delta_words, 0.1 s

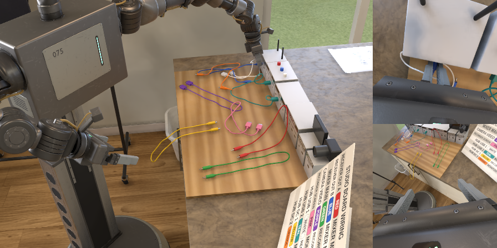R -213 670 763, 51 66 55, 73 0 -68, 110. L 290 963 1678, 24 97 2, 7 0 -100, 11. Base. Camera 1028, -4 62 79, 100 6 0

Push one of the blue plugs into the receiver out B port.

R right 1 tipaway 0 L right 1 down 1 tipright 1 close 10
